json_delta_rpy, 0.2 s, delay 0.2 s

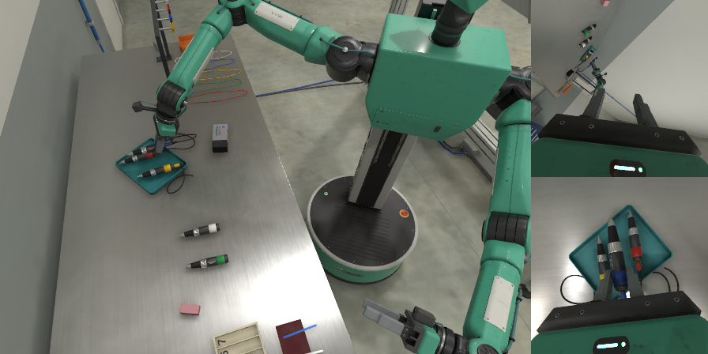R 376 -795 93, 28 -34 -90, -78 -63 0, 25. L 747 -61 231, -17 -98 1, 54 -9 83, 52. Camera 999 -200 936, -57 -19 -80, -31 95 0

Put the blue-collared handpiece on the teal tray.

{"right": {"position": {"x": 0.5, "y": -0.8, "z": -1.7}, "grip": 0.00}, "left": {"position": {"x": 0.0, "y": 0.1, "z": 0.0}}}
